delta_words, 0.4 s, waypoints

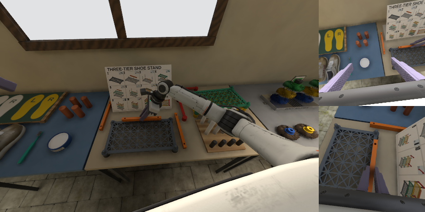R -106 519 388, -52 85 -4, -6 0 100, 15. L -461 165 220, -4 91 42, 100 0 8, 128. Base. Head -15 47. Camera 584, 0 73 68, 100 0 0

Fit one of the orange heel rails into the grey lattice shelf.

R down 7 tipaway 0 open 23 L right 0 B500500500
